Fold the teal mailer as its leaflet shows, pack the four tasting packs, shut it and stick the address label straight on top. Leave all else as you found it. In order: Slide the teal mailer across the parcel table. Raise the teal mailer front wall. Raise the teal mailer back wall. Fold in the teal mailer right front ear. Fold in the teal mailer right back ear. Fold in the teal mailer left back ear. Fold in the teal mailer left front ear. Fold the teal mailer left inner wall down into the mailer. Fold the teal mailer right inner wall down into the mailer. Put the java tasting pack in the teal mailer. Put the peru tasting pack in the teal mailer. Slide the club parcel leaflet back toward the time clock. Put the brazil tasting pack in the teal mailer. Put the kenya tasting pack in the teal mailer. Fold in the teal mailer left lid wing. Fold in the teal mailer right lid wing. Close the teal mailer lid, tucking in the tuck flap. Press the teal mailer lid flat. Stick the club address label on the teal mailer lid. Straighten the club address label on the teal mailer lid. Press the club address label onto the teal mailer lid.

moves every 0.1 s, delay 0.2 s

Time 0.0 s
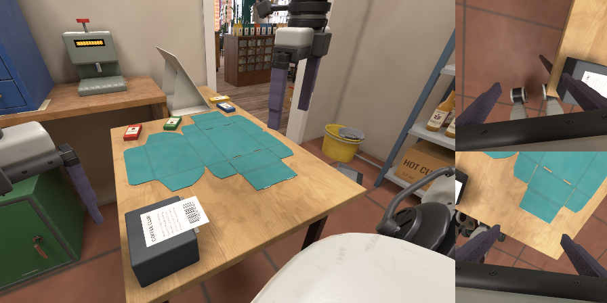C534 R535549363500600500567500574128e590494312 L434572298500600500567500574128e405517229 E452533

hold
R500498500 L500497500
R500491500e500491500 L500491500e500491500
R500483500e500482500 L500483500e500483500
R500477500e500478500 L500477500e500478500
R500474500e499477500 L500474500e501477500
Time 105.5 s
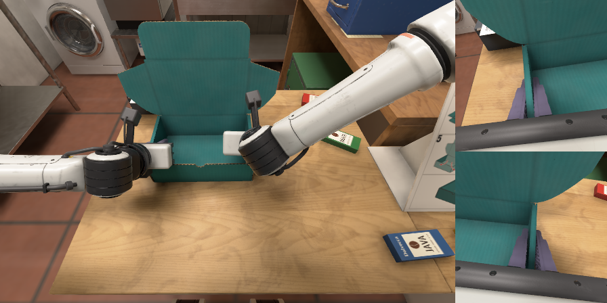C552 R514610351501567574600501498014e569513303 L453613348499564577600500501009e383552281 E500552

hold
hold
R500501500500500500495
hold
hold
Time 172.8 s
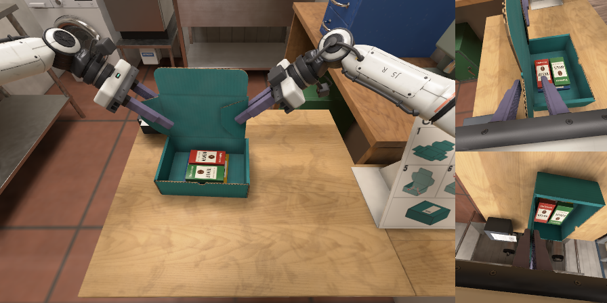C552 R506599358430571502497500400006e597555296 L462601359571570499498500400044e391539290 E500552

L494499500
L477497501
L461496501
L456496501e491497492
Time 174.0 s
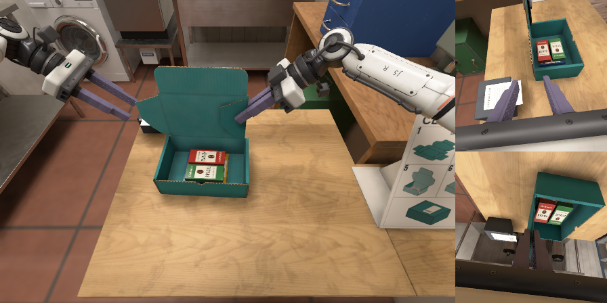C552 R506599358430571502497500400006e597553296 L433597366571570498498500400051e394541293 E500552

L525501505
L516500492
L513500483
L515500478
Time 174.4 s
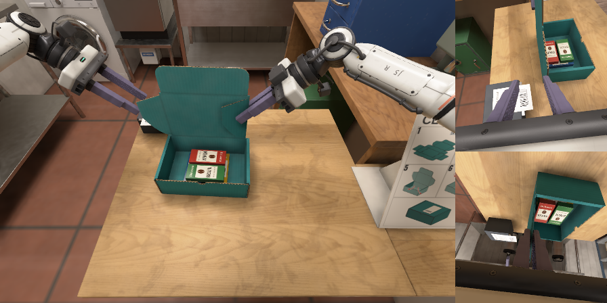C552 R507599359430571502497499400006e597553296 L439598371571571498498500400051e404542299 E500552

L519500477
L524500479
L526500483
L527500489
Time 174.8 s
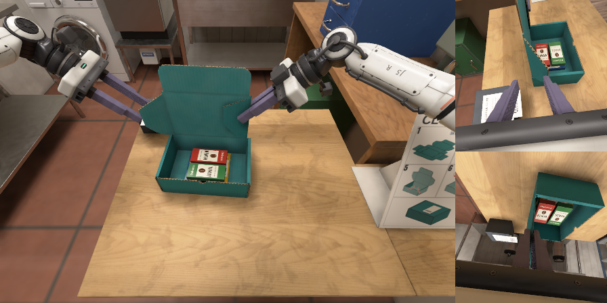C552 R507599359430571502496500400006e598553296 L443598363570571498497500400052e390541290 E500552

L528500495
R498501495505499500500 L520500497505499499500
R499501492512499500500 L509499493511500499500
R496502487516499500500 L506497488515501499500
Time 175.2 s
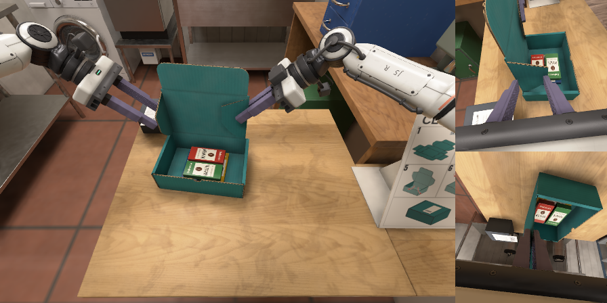C552 R506599359430571502497500400006e597553296 L454598357571571499498500400051e386540287 E500552

R495503486516499500500 L504498486517501499500
R495504487516498501500 L504499485517501499500
R495505487516498500500 L504500485516501498500
R495506487516498500500 L505502485516502498500
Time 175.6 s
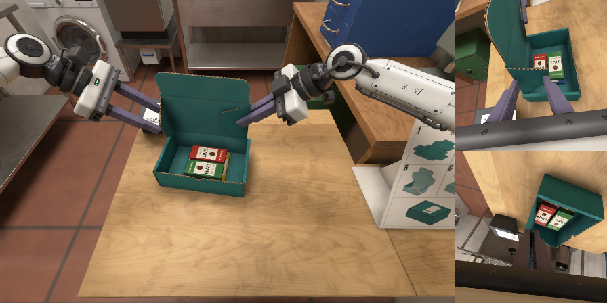C552 R507599355431570518496521402006e607554289 L455597354570570514499521402051e377541276 E500552

R495507487516498500500 L504503484517502499500
R495508487516497500500 L505503484517502499500
R495509487516497500500 L505504485516502499500
R495507490511498500500 L505503489511502499500
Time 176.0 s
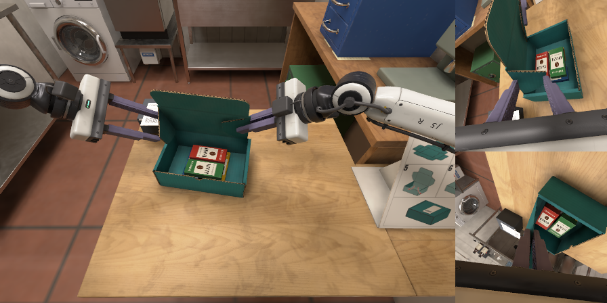C552 R507601350431564535495545411006e614555282 L455598348571563531499544410051e369542263 E500552

L505502494505502500500
hold
hold
R495506495505498500500 L487489494500502499478
